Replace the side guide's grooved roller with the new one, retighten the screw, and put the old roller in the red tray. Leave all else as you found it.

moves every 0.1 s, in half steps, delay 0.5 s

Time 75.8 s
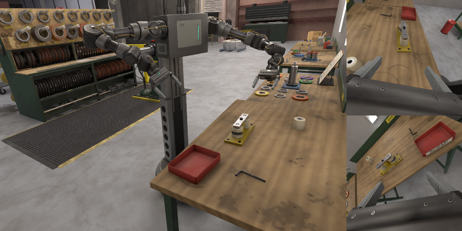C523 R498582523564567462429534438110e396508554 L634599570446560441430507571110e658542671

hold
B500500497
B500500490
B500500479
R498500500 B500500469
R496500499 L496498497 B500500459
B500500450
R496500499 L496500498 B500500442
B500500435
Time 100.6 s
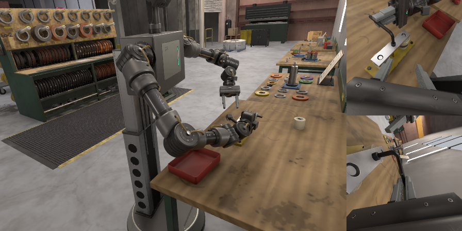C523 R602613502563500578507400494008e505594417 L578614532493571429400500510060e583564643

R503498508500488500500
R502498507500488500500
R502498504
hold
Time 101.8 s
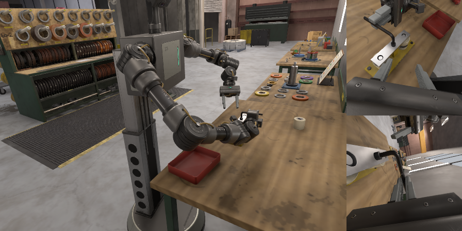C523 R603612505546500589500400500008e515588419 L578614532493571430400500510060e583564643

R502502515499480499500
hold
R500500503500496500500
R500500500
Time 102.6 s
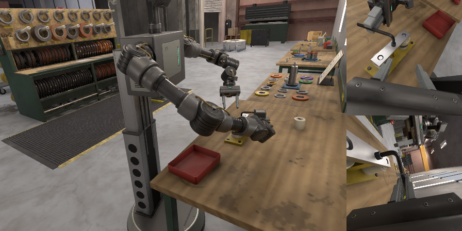C523 R605613510519500598501400500008e530580429 L578614532493571430400500510060e583564643

R499502501
hold
R500502503
hold
hold
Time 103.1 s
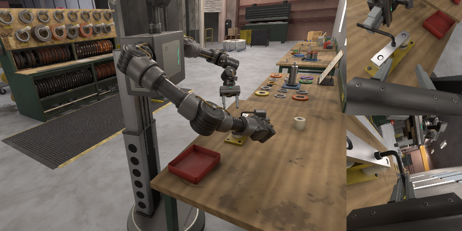C523 R605613510519500598501400500008e530580429 L578614532493571430400500510060e583564643

R500502500499504499500
R499500499499506499500
R499498499
R499494499500502500500
R500488500
R500482500 L500500500503502500494
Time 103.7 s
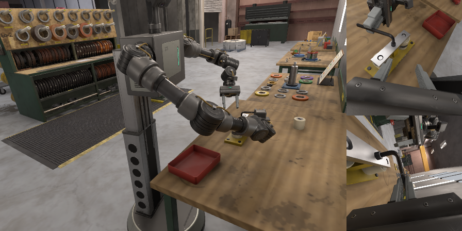C523 R605613510519500598501400500008e530580429 L578614532493571430400500510060e583564643

R500466500 L502500491510510495500
R498454496 L505500480519520491488
R496456483493500505500 L509500473524524486500
R492470468486500509500e495456452 L512502473526526486494
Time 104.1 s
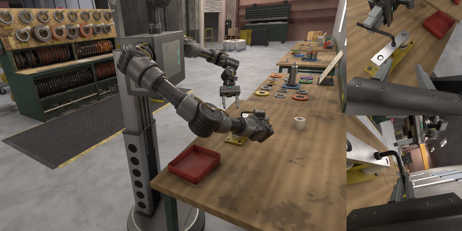C523 R604612510521500598500400500008e528581428 L578614532493571430400500510060e583564643

R485488451476500514500 L512502475526526486500
R481502439470500518500 L509500476526526486494
R479508431467502521500 L508498477526524486500e543456406
R477512430467502521500 L510498477526524486494e539444405
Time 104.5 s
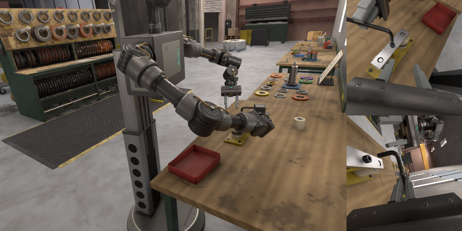C523 R604605510521501598501400501008e528579425 L578614530490577436402503519048e587563637

R477516427467504521500 L510498477525526488500e532438407
R477518427465504520500 L510498477525526488497e526432407
R477520427464504521500 L512498478526526486500e519434403
R479520429465506520500 L512498478526524486500e512432402
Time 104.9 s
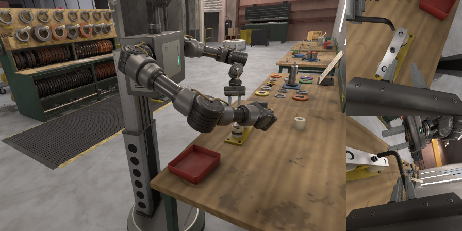C523 R602603501521517596510402515008e526569414 L580615526488586451407507535036e597558619

R479522426465506520500 L510498477526526486500e503436402
R477526427465508520500 L513498477525526488500e498434402
R480524427464508518500 L512496475524524486500e492436405
R476530426464508518500 L512500478522522488500e484442409
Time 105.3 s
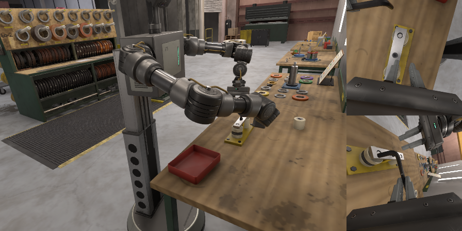C523 R597607485519544588526412539008e524557405 L583614520490595471416507554027e604546601

R479526426465508517500 L508508486517516491500e488464437
R477532427464510516500 L505520494508510494500e492488465
R480532427464512516500 L503516500
R479532429464512516500 L501506501500500500500
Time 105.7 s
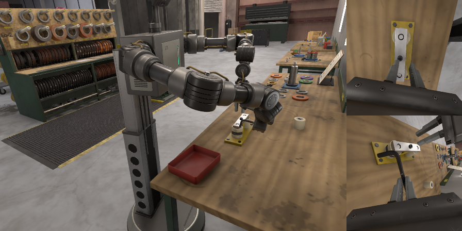C523 R593610472516564575538425555008e523546402 L585614516494599488426504568027e605533581

R477536424464512516500
R477536424464510513500
R476540423464512513500e515486511
R477540424462512511500
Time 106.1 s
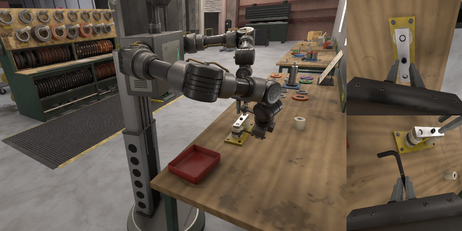C523 R588618455511584554551449569008e523539400 L587616513500600500435500576027e602525567

R479542426462512511500
R480544430465512508500
R484548447475510507500
R489550465485506505500
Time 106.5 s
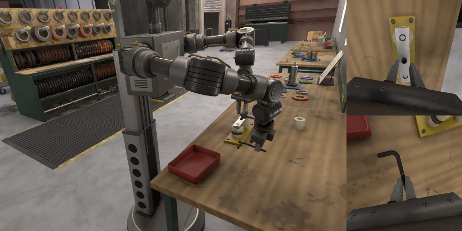C523 R584625440506595530560472575008e525535401 L587617513500600500435500576027e602525567

R494552483492502503500
R498548496
R500536503
R499524501e496526502
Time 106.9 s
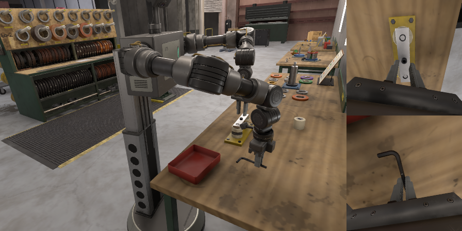C523 R580634425500600506568495573008e528535404 L587617513500600500435500576027e602525567

hold
R500504500
hold
hold
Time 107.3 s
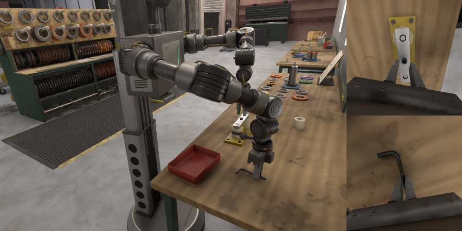C523 R579644422498600501569500572008e530541407 L587617513500600500435500576027e602525567

hold
hold
R500502500500500500522 L501516499e497498492
R500498500500500500525 L501532499e497500489
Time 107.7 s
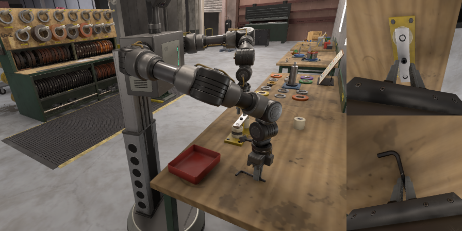C523 R579646422499600501569500572008e529545407 L587617513500600500435500576027e602525567

R500478500 L501534499e498502490
R500456500500500500516 L500524500500500500473e498506493
R501438501 L499512501e498510496
R499440501 Le500506500
R500460500
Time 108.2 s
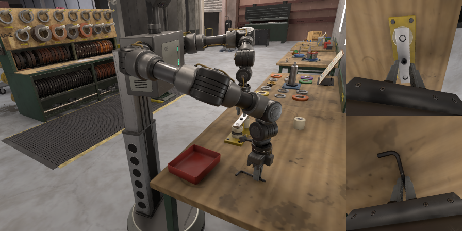C523 R579646422499600501569500572008e529545407 L587618513500600500435500576027e602525567

hold
hold
hold
hold
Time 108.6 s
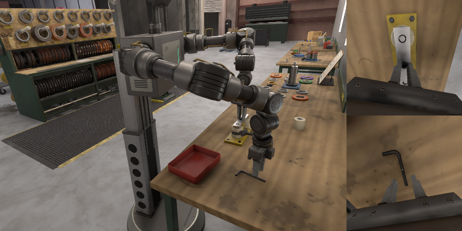C523 R579637422499600501569500572035e528540405 L587623513500600501435500576015e601526565

hold
hold
R500500500500456500500 L501500499500458500500
R500500500501412499500 L501500499500414500500
R500498500503388500500e507474507 L501500499499388499500e503514506
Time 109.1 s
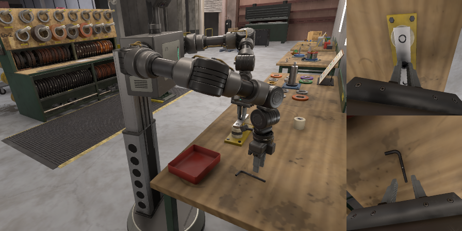C523 R579634422499600501569500572035e528537405 L587623513500600500435500576015e601527565

R500498500503384500500 L501500499499386499500e501496501
R500500500501384499500 L501500499499386499500
R500500500501386499500e504484504 L501500499499388499500e501504501
R500502500501386499500 L501500499500386500500e500494500
R501500499501386499500 L501500499500388500500
